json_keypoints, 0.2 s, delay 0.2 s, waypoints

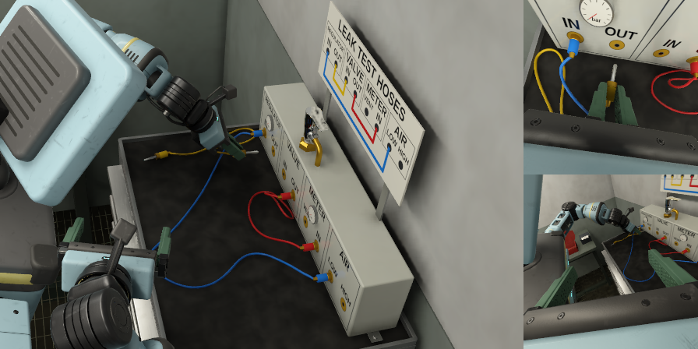R 269 -153 344, 28 91 -29, 95 -31 -5, 110. L 583 306 55, 65 -5 -76, -8 -100 0, 14. Camera 203 -826 1072, 27 69 -67, 95 -29 9
{"right": {"points": [235.0, -262.9, 378.6, 207.2, -133.1, 346.8, 330.7, -173.3, 340.6]}, "left": {"points": [505.0, 312.4, 146.2, 581.6, 289.6, 55.0, 584.2, 323.2, 55.1]}}

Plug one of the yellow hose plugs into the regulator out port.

{"right": {"points": [235.1, -262.8, 378.5, 207.2, -133.1, 346.7, 330.7, -173.2, 340.6]}, "left": {"points": [523.2, 305.6, 145.7, 599.6, 294.2, 53.3, 600.1, 314.2, 53.4]}}
